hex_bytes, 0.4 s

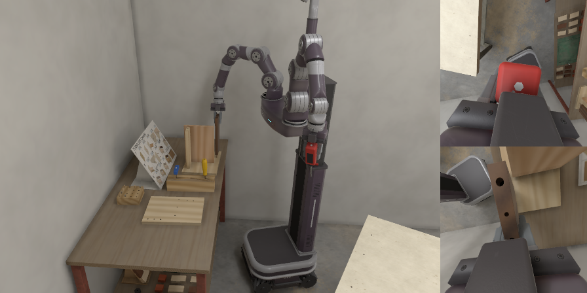R -17 894 2126, -3 96 -26, -99 0 11, 22. L 397 713 1324, 0 100 -1, -87 0 49, 46. Base. Camera 1908, 0 45 89, 100 0 0

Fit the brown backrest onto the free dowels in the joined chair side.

7FD8078247FE80D800FFF8008008008008008009E7800800800
